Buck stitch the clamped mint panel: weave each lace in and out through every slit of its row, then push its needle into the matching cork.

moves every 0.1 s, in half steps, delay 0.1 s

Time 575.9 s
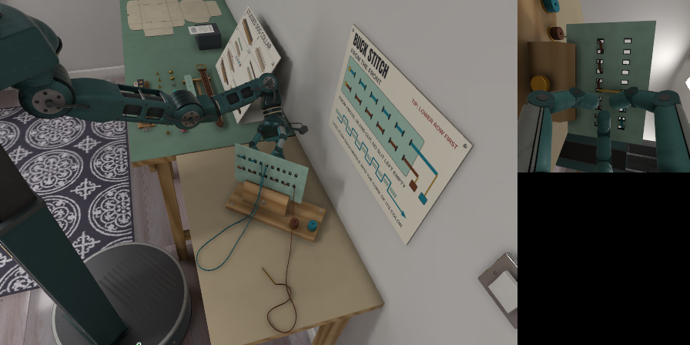C548 R518684427488518402447416491016t500484636i514508636m486508636e457658450

R496504500
hold
hold
R504502500504498496500
R508504501509496493500
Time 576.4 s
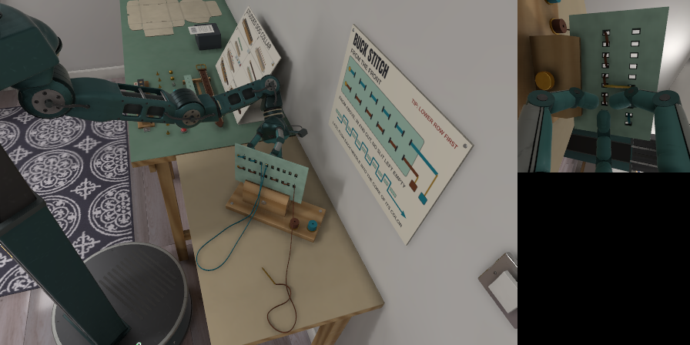C548 R517686427484521403445417491016t500484636i514508636m486508636e458658450

R510504501511492487500
R512502501514490483500
R512500499516488480500
R510496497519486476500
R505490494517484474500
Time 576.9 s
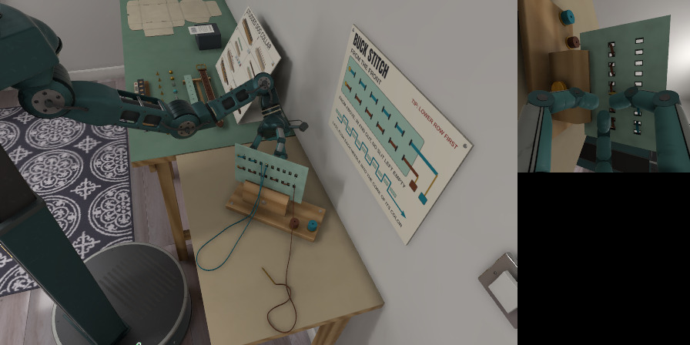C548 R520687427497535406435428476016t500484636i514508636m486508636e454666447

R499484494517484474500
R493478491515484473500
R489474489513486473500
R485474488510488477500
R485476488508490481500
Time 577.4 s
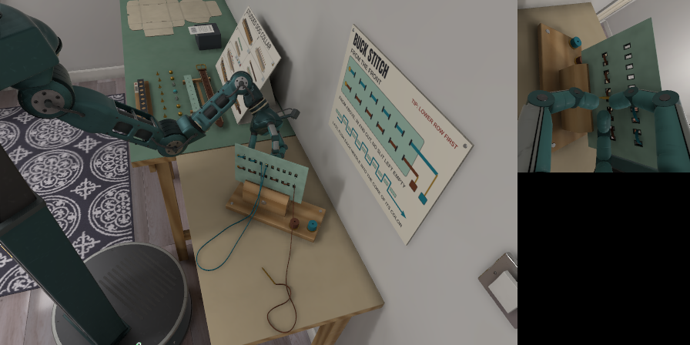C548 R520682425520546414425451456016t500484636i514508636m486508636e445679442

R489486487505492487500
R496498483503496492500
R502506478500500496500
R508510477
R508512479
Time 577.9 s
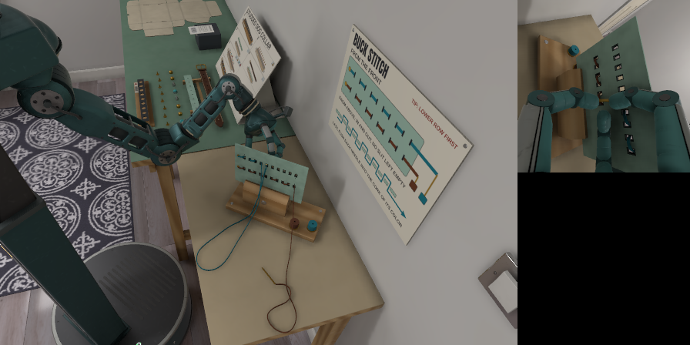C548 R519680420528547417423460451016t500484636i514508636m486508636e440685438

R506512483
R503506488
hold
R500500500
hold
Rt500502500i498499500m502499500
Rt500505500i496498500m504498500
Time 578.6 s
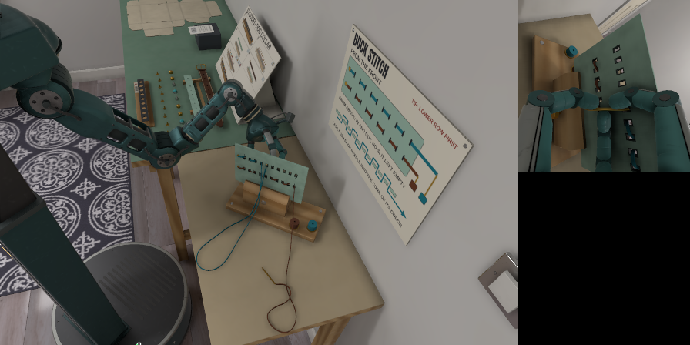C548 R520682417528547416423459451016t500484636i514508636m486508636e440685436

Ri496498500
Rt500504500i496498500m504498500
Rt500504500i496498500m504498500
Rt500504500i496498500m504498500
Rt500504500i496497500m504498500
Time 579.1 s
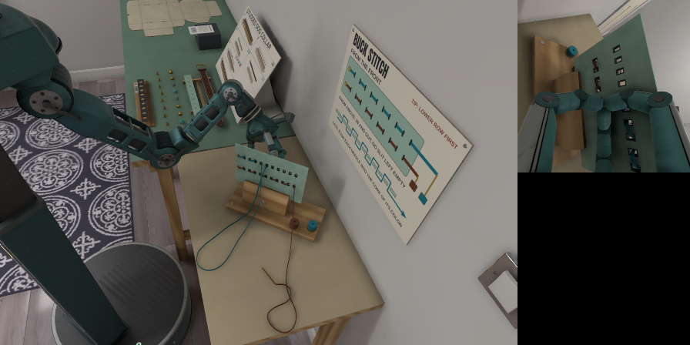C548 R520682417528547416423459451004t500490636i509505636m491505636e440685436

Rt500504500i496497500m504498500
Rt500502498i497498497m503498497
R503504506t500503498i496498497m504498497
R509508513t500504498m504497497
R508510517t500504498
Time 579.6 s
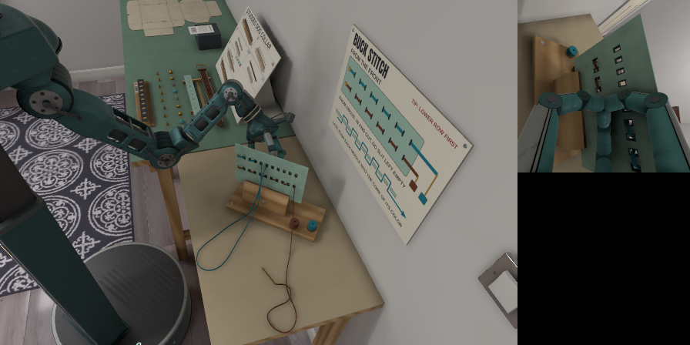C548 R520682418528547416423459451000t500492637i507504637m493504637e440685436

R506510515i495497497
hold
hold
hold
R500500500
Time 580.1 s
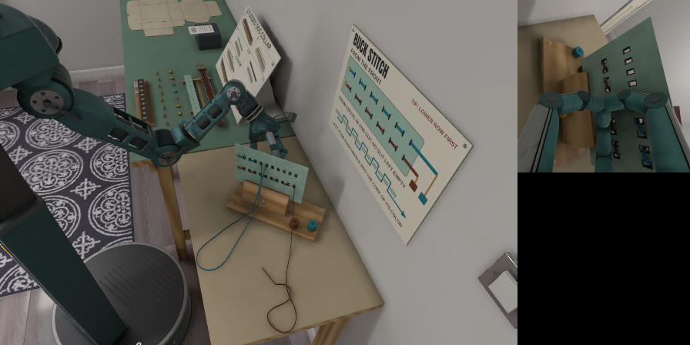C548 R521684420528547416423459451000t500493637i507504638m493504637e441685437

hold
R503500506
R508502517500500502500
R512508521497504508500
R512516517492508517500
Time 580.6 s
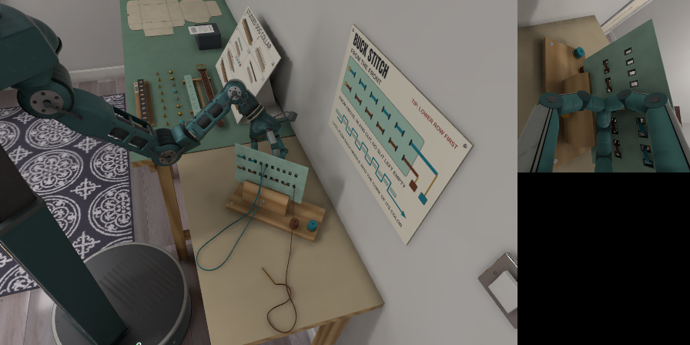C548 R522684422528547416423459451000t500493637i507504638m493504637e441684438

R509522513487514527500
R503522512484518533500t500503498
R495514512480520536500
R485504510476520536500
R479496508477520532500
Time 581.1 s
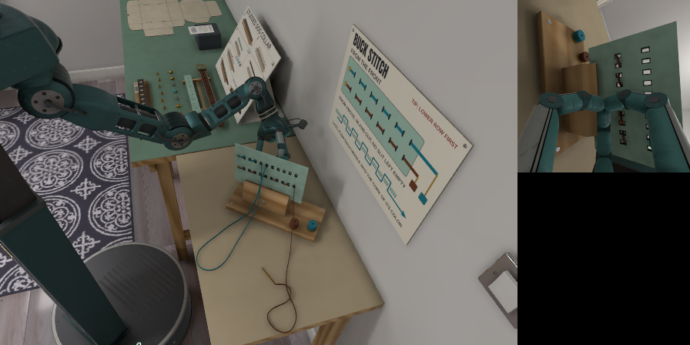C548 R523689425505540408431435468000t500493637i507504638m493504637e451672444

R477490506481516526500
R482488502484512520500
R486488501489508513500
R490490499493504507500
R496496500498502504500
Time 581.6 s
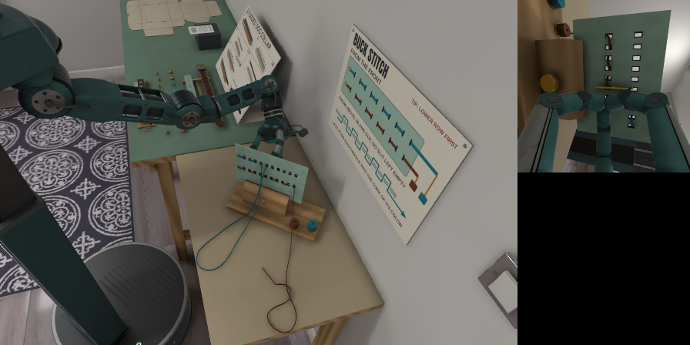C548 R517686427485522404444418490000t500493637i507504638m493504637e458658450

Rt500502498m503498498
hold
hold
hold
R501494488498502502500
R503486474496506504500t500500498i498499497m500500498
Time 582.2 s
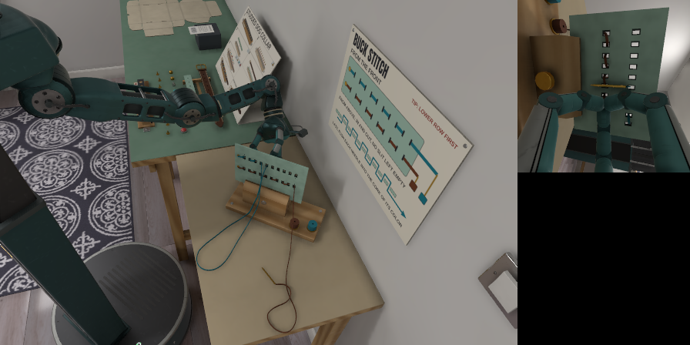C548 R517685426484521403445417491000t500492637i507504638m493504637e458657450

R504482462496508504500t500494499i503502499m495503499
R504480460496508504500t500491499i506504499m492504499
R502486464496508504500i506504500m493504500
R499492472498508502500t500496500
R496500477500508502500
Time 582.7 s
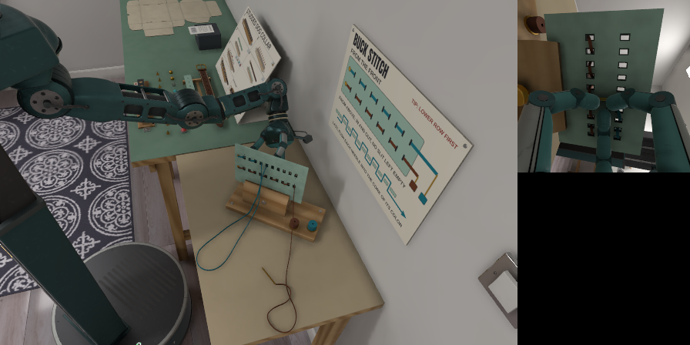C548 R518681418477516404448415498013t500484636i512507636m487508636e461655446

R496502481500506500500t500501500m500500501
R497502488500504500500
Rm500500501
hold
Rm499501502
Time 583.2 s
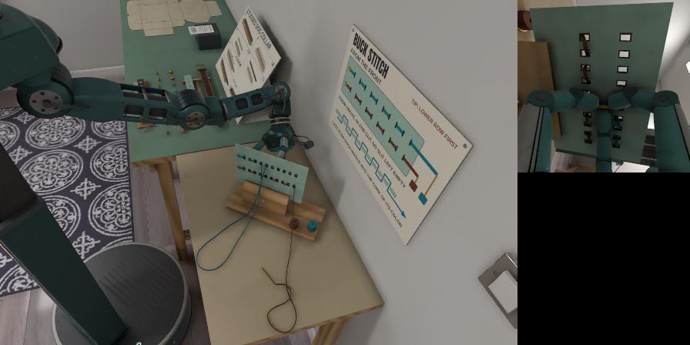C548 R517681415473516405448414501015t500484636i514508636m487508635e462654444

Rt500502500i498499500m501500502
Rt500505500i496498500m503498501
hold
Rt500504500i496498500m503498501
Rt500504501i496498501m503498502
Rt500504501m500500502
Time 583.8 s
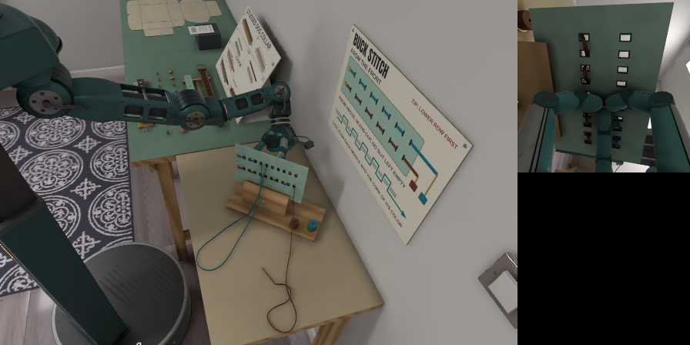C548 R517681414473516405448414501005t500489636i510506636m491505635e462654444

Rt500505500i496498500m498501501
Rt500506499i495497499
Rt500506499i495497499
Rt500506499
Rt500504496i496498496m503498498
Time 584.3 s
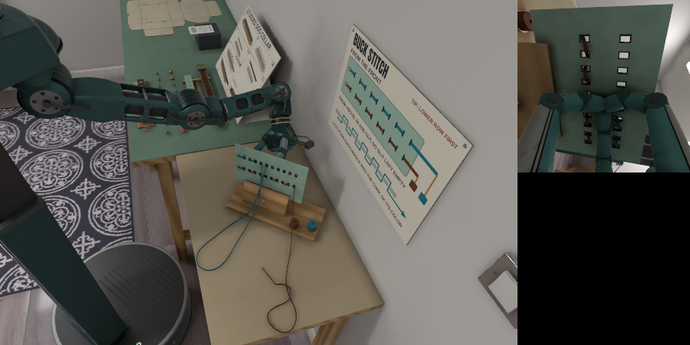C548 R517681415473516405448414501001t500493638i507504637m490506636e463654444

Rt500508492i490494491m510494493
Rt500513488i484491485m515491488
Ri483490484m516491487
R500500496
R505498509500494500500
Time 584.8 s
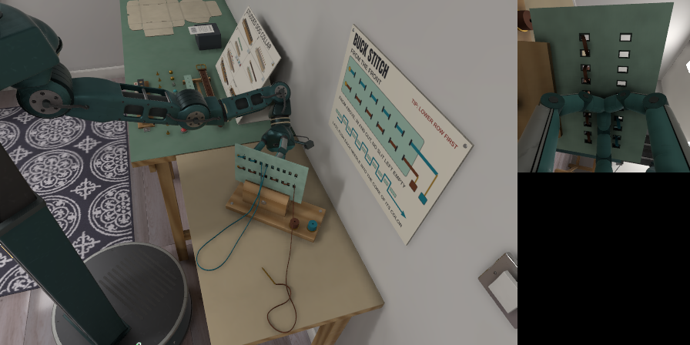C548 R517681415473516405448414501000t500494636i506504636m490506636e462654444

R510498523500488498500
R509504533508490497500
R504514539519494494500
R501526544531498491500
R501540550541500488500
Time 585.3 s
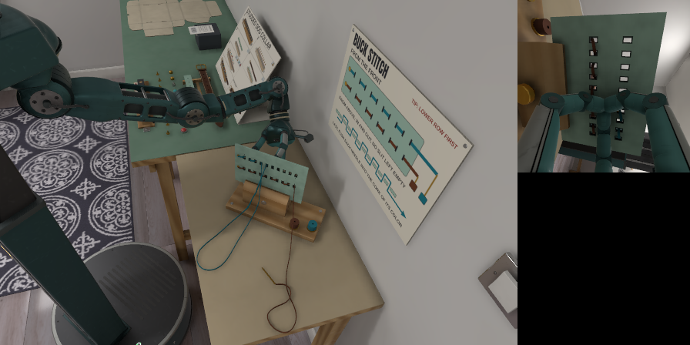C548 R519683420479523405446416492000t500494636i506504636m490506636e461654447

R502548559552502487500
R503554565558504486500
R505556567560504484500
R505558567560502484500
R505556567560502484500
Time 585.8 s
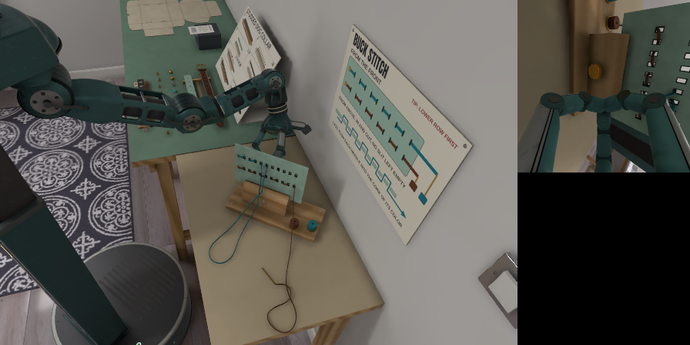C548 R519697437483565426437435458000t500494636i506504636m490506636e459660445

R505554565562502484500
R501552564562502484500
R497550564560502486500
R494544558556502488500
R491538547547504489500
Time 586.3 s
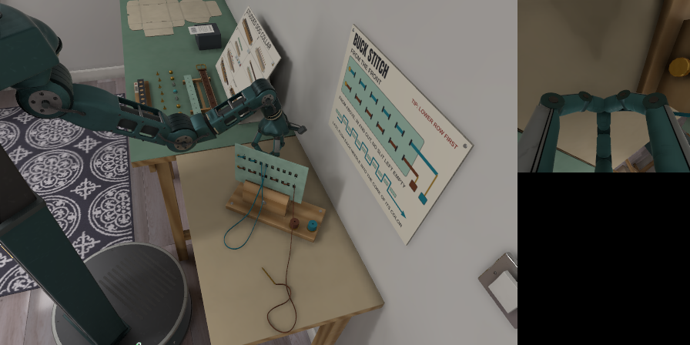C548 R520712456494596472430476433000t500494636i506504636m490506636e453672438

R492534533535504492500
R494532521523502494500
R497530512512500497500
R498528504
R500518500
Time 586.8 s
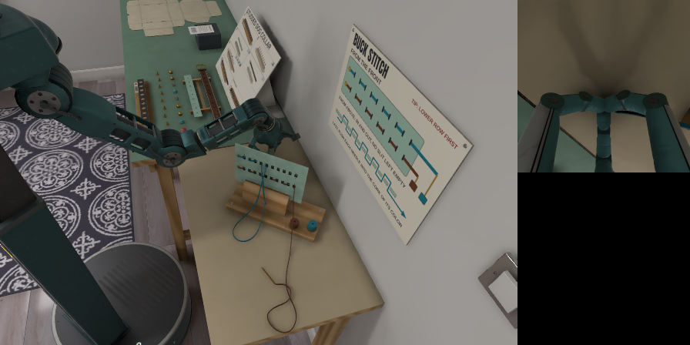C548 R519721466500600500427500431000t500494636i506504636m490506636e446681433

R500506498
hold
hold
hold
hold
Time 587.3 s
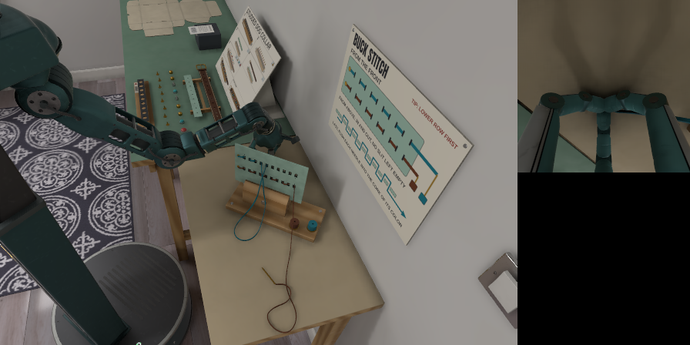C548 R519723466500600500428500431000t500494636i506504636m490506636e445682433

hold
hold
hold
hold
hold
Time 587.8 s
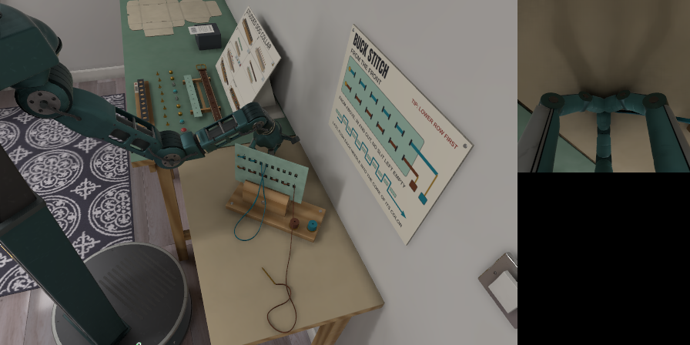C548 R519723466500600500428500431000t500494636i506504636m490506636e445682433

Rt500511491i485491486m514492488
Rt500503495i493496492m508495493
Rt500494499i503502498m500500499
Rt500489501i508505501m496502501
Rm495503502
Rt500494501i507504502
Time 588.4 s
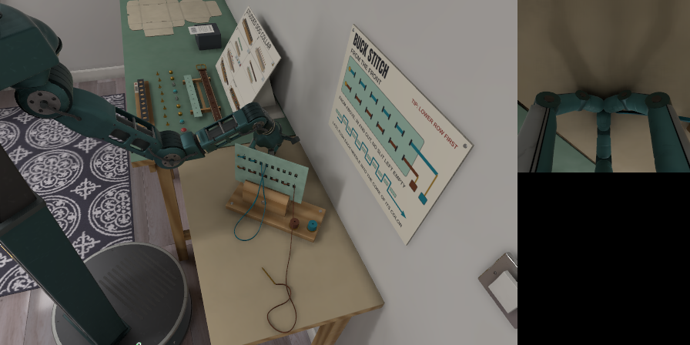C548 R519723465500600500428500431006t500489635i509505635m490506635e445682433

Ri503502500
Rm499500500
R500494500t500501500
R500484502500496500500t500501500i499500500
R500478502500488500500
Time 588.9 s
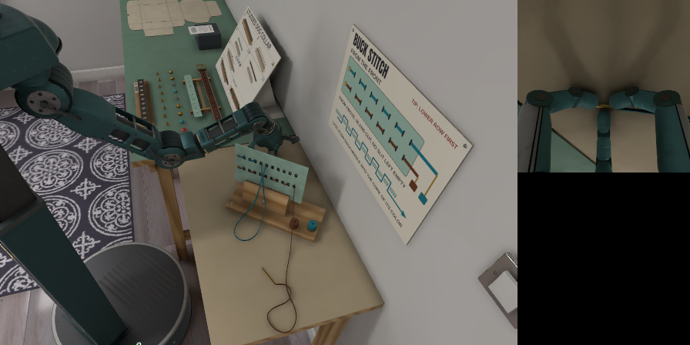C548 R519723465500600500428500431017t500483636i515509636m485508637e445682433

R498482500500476500500
R496490500500462500500
R494492499500450500500
R494488501500442500500
R494488501500438500500
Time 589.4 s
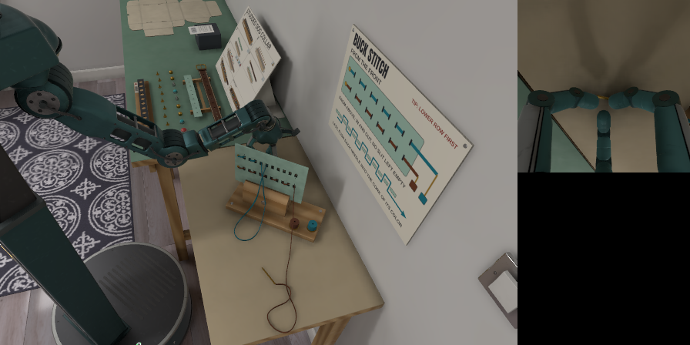C548 R518719466500600500449500414016t500484636i514508636m485508637e448680432

R494488501500438500500
R494488501500440502500
R494490501500444502500
R496492502500452500500
R496494500500464500500
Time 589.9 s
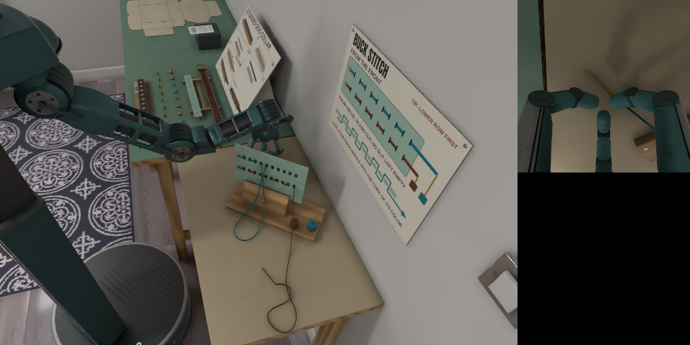C548 R516716466500600500502500400016t500484636i514508636m485508637e454673432

R498494500500474500500
R498496500500484502500
hold
hold
hold
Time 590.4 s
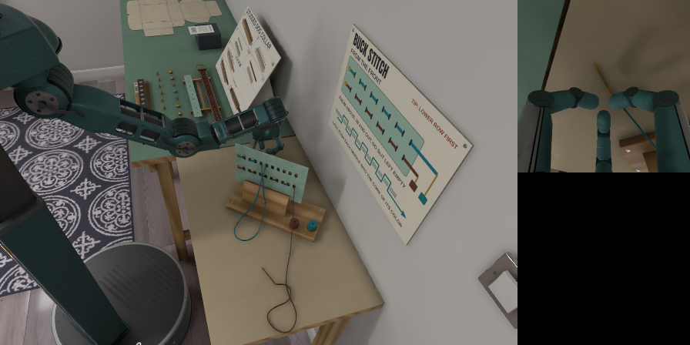C548 R516714466500600500523500403016t500484636i514508636m485508637e457669432

R506512505500502500500
R511526509500506500500
R511530509500506500500
R509526507500504498500
R506522505500502498500
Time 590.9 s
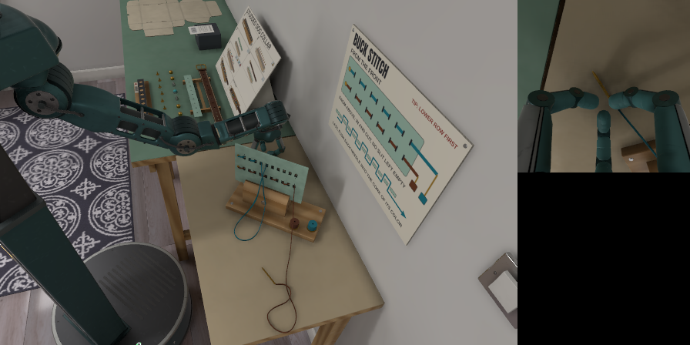C548 R517719467500600500521500402016t500484636i514508636m485508637e458668433

R502520500
R499512494
R495506489
R495504489
R497506490
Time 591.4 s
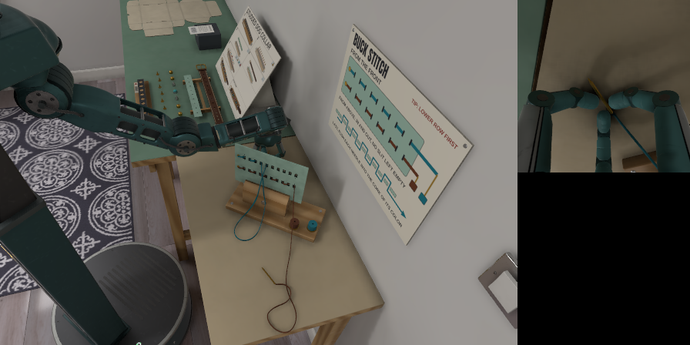C548 R518723467500600500520500402016t500484636i514508636m485508637e457669432

R499506494
hold
Rm500500501
Rt500499501
Rt500502501i498499501m502499501
Rt500504500i496498500m504498500
Rt500505500
Rt500504500i496498500m504498500
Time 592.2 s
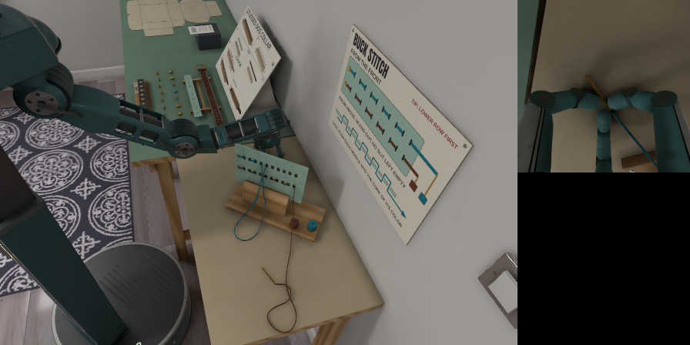C548 R517723466501600500520500402012t500486636i512507636m488507636e457670432

Rt500504501i496498501m504498501
Rt500504501i496498501
Rt500504500i501500500m504498500
Rt500505499m505497499
Rt500503498i495497497m504498497
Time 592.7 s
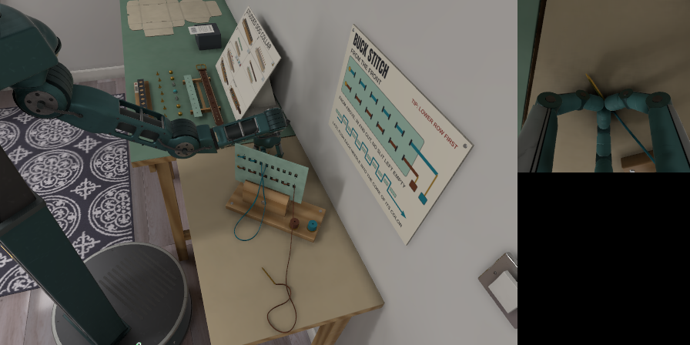C548 R517723466501600500520500402003t500491637i509505637m492505637e457670432

Rt500503497i493496496m504498496
R500504498m504497496
R500492498t500504497i492495496m505497496
R500478500m506497496
R504470504498494498500i491495495m507496495
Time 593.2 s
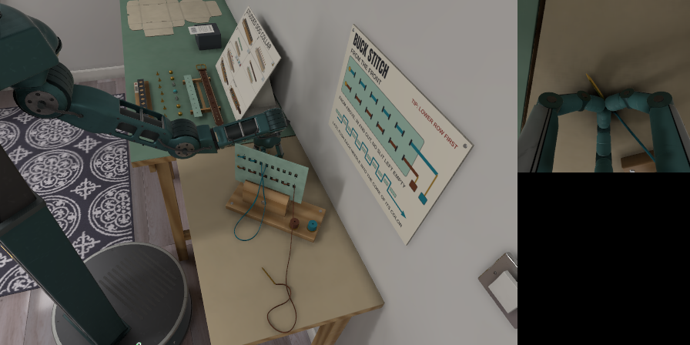C548 R517723466500600500520500402002t500493636i510506637m493504636e457670432

R507474507499484494500t500505496i490494494m507496494
R513482509495472489500
R519486510492464485500t500506495i489493493m509495493
R525484509486456480500t500507494i488493492m509495492
R528484505482448476500
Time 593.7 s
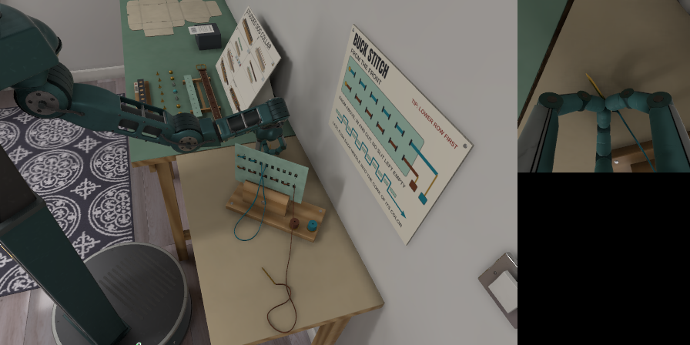C548 R520717467508600497537494407001t500493637i510506637m493504637e459666434

R530486501480446476500t500508494i487492491m510494491
R530486497478444478500t500508493i486492490m511494490
R531486493476444479500
R531486493474444481500t500509492i485491489m512493489
R527488493474444483500
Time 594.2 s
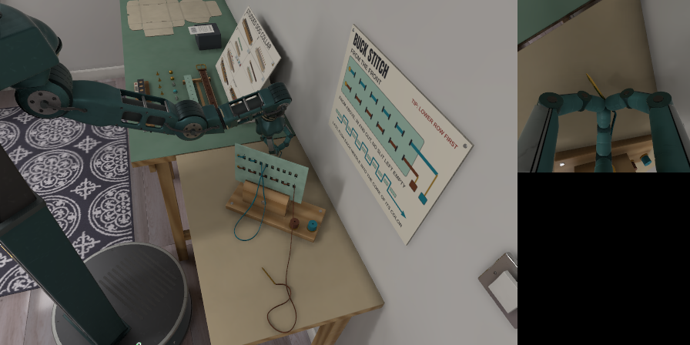C548 R529713467532594489573468439001t500493637i510506637m493504637e461659440

R523486492473444487500t500510492i484491488m513492488
R519488492471444489500t500510491i483490487m514492487
R519486492471444491500
R515488490468444495500t500511491i482490486m515491486
R513486489468444499500t500512490i481489485m516491485
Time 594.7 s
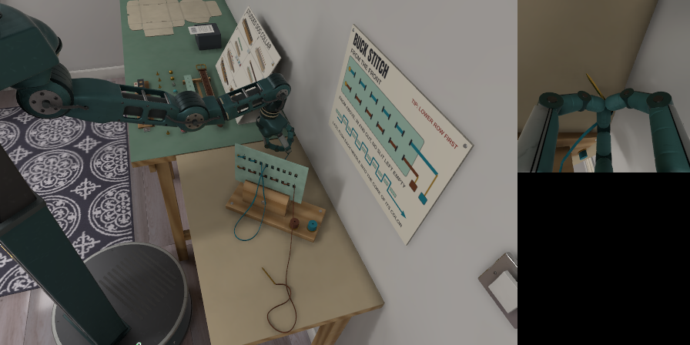C548 R536709464550586488586450493001t500493637i510506637m493504637e462655444

R509488487466446500500
R508488485466448502500
R504488484465448506500
R502486482463448510500
R498488478461450512500
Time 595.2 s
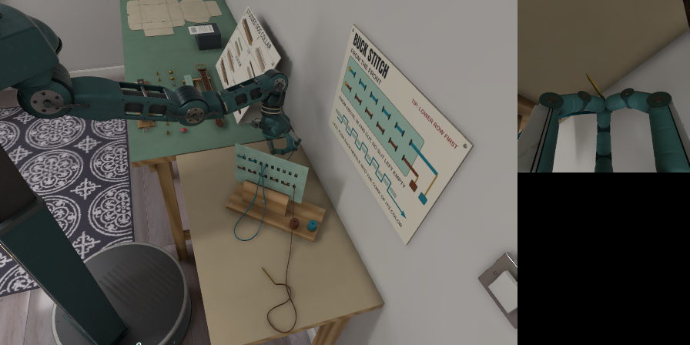C548 R539706461554583489576458550001t500493637i510506637m493504637e461653448

R497488474460452516500
R493488471458454518500
R493484469458458520500
R490484465457460522500
R488480461455462525500
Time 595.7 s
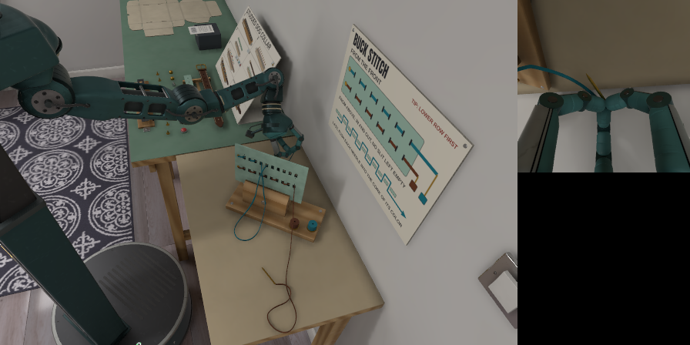C548 R537702453548586480548493587001t500493637i510506637m493504637e460654450

R485480456453464527500
R483478454453468529500
R479476452451470529500
R477474449450472531500
R475472447450478531500
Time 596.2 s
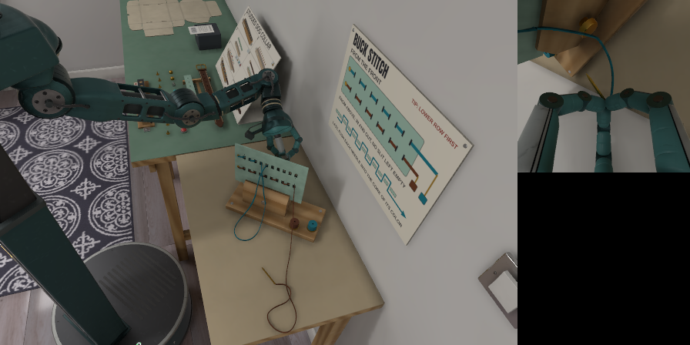C548 R533696441536583458514540590001t500493637i510506637m493504637e457659450

R475472447453482529500
R477476453459486526500
R480480460467488523500
R483484470476492516500
R488490479483496510500
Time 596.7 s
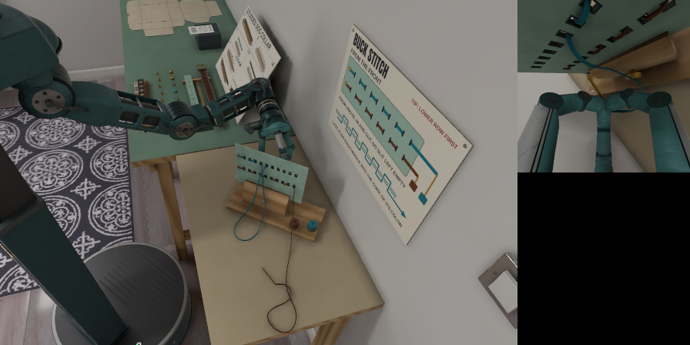C548 R527689427525570433486571569001t500493637i510506637m493504637e452668447

R493496489491498505500
R498498496496500502500
hold
hold
hold
